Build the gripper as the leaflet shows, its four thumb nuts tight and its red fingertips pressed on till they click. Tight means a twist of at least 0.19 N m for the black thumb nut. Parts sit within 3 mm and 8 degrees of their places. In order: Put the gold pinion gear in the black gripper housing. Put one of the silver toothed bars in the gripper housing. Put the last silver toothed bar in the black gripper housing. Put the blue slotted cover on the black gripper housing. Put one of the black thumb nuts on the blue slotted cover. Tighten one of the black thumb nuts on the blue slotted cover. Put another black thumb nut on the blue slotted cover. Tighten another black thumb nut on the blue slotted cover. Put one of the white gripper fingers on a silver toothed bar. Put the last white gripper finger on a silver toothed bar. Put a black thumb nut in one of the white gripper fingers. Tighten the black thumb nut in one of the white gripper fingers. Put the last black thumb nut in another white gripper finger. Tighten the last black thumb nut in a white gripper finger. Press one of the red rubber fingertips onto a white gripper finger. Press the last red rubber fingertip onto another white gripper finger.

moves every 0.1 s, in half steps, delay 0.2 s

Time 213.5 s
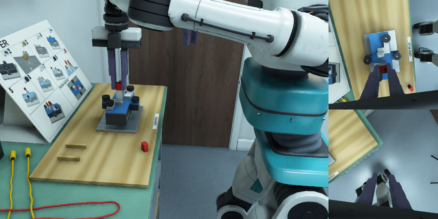C527 R526568521500600500574500567032e575521575 L470586454500600500600500493018e498516385

hold
hold
L501498502500502500510
L501500502
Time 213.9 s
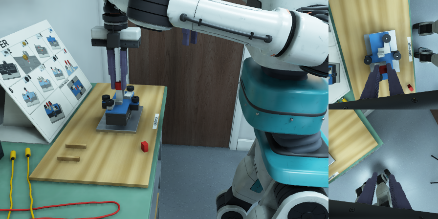C527 R526568521500600500574500567032e575521575 L470586455500600500600499493018e498516385

hold
hold
L499502498
hold
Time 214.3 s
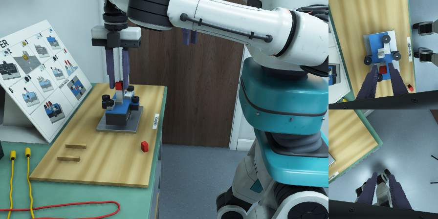C527 R526568521500600500574500567032e575521575 L470586455500600500600500492028e498516385

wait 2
L500478500
L502456496500500500506
L512458478500508500500
L524474456500518500500
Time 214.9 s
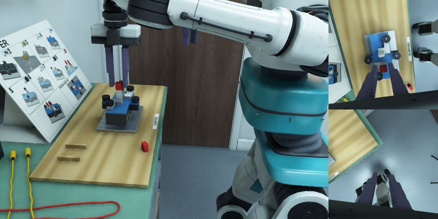C527 R526568521500600500574500567032e575521575 L470582455501600500600499492028e498515385

L538492427500532500500
L551508407500546500500
L557524401499556498500e516508389
L555538402499562498500e522518398
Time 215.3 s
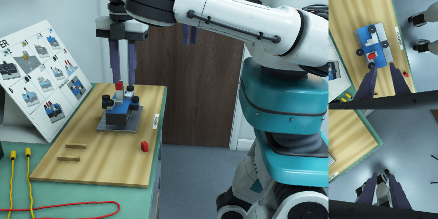C527 R526568522500600500574500567032e575521575 L477578442499600500596501474034e499512374

L550556415499560498500e521532412
L540574429498556497500e519538430
L529586450498550497500
L520590468499542498500
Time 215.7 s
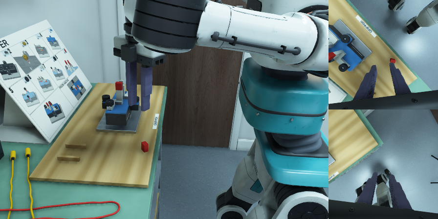C527 R526568521500600500574500567032e575521575 L488588423499600501575501434034e503516351

L511572483499530498500
L503548493500518500500
L501524497
hold
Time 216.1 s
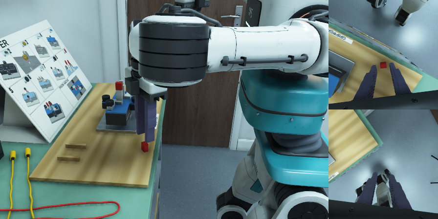C527 R526568521500600500574500567032e575521575 L492605416500600500554500416034e505525343

hold
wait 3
L498498501
hold
hold
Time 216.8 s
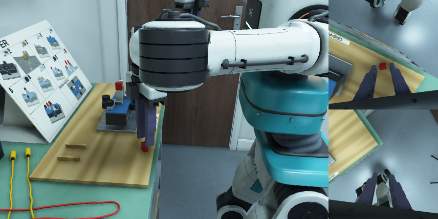C527 R526568521500600500574500567032e575521575 L492607416500600500552500415034e505527343

hold
L498514501
L498526501
L500528500
L500524500
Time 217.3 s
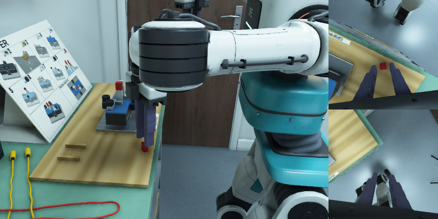C527 R526568521500600500574500567032e575521575 L492608416500600500552500415034e505527343

L500516500
L500508500
hold
hold
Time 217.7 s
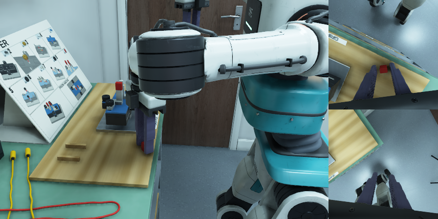C527 R526568521500600500574500567032e575521575 L492613416500600500552500415034e505530344

L500500500499500498465
hold
hold
hold
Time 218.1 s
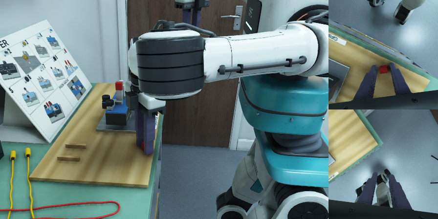C527 R526568521500600500574500567032e575521575 L491613416501600500552500415034e505530344

hold
hold
hold
hold
hold
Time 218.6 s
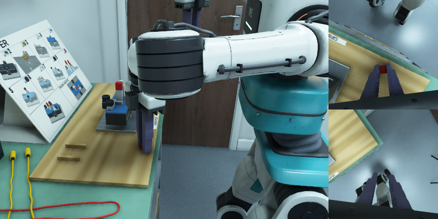C527 R526568521500600500574500567032e575521575 L492613416501600500552499415018e505530345

hold
L502500499
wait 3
L498474501501498502500
L498444504501494502500
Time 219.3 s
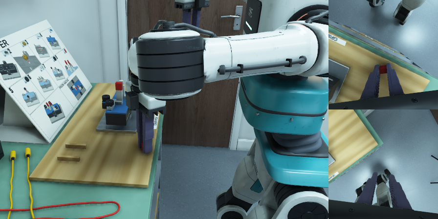C527 R526568521500600500574500567032e575521575 L492613416501600500552499415018e505530344

L494416513500480500500
L487398528499466498500e493446526
L477400549499456498500e485444550
L471412569500452500500e481450570
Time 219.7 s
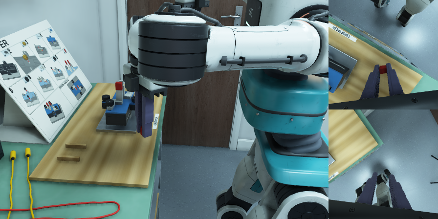C527 R526568521500600500574500567032e575521575 L491599418500600501562501421018e505525344

L463430586500448500500
L456446598500446500500
L453464607501448502500
L452478610501450504500
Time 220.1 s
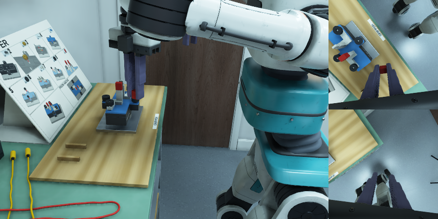C527 R526568521500600500574500567032e574521575 L483581435501600500587499450018e501514359

L454492602501456504500
L460502586502466503500
L471518555501478502500
L484528527501488502500
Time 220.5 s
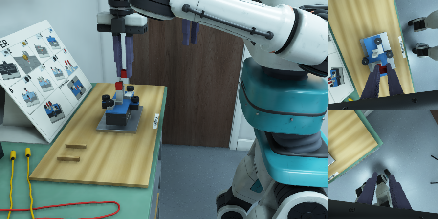C527 R526568522500600500574500567032e574521575 L473576458501600499599499484018e499511385

L492520510
hold
L500502500501500502500
hold
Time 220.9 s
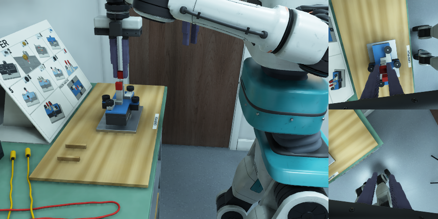C527 R526568521500600500574500567032e574521575 L470580464501600500600499493018e500514395

hold
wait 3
L501502497
L501506497
L500510500
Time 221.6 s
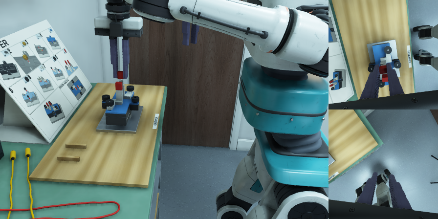C527 R526568521500600500574500567032e575521575 L470580464500600500600500493018e499514394

L500512500
L500512500
L500510500
L500510500
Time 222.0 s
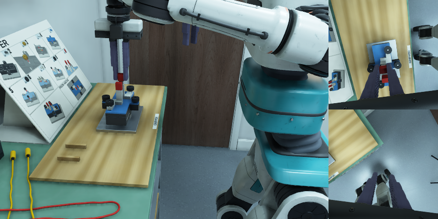C527 R526568521500600500574500567032e575521575 L470582463500600500600500493018e499515394

L500508500
L500504500
hold
hold
